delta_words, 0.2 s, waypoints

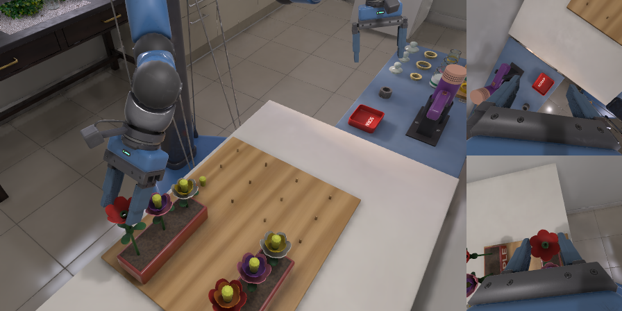R -193 499 369, -33 83 -45, -81 0 59, 54. L 374 458 824, 18 95 -25, -96 23 19, 94. Base. Camera 711, 0 71 71, 100 0 0

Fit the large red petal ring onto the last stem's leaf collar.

R left 1 down 2 tipaway 0 close 3 L right 1 B500499500
